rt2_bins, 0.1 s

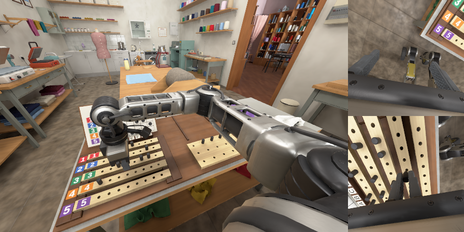R 403 -63 86, 0 0 -100, -97 26 0, 12. L 333 229 183, 0 0 -100, 0 -100 0, 110. Base. Head -36 33. Camera 112 -52 438, 68 -49 -55, -59 -81 0

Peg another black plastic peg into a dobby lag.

0 128 130 124 128 128 128 255 128 128 128 128 128 128 0 128 128 128 128 128
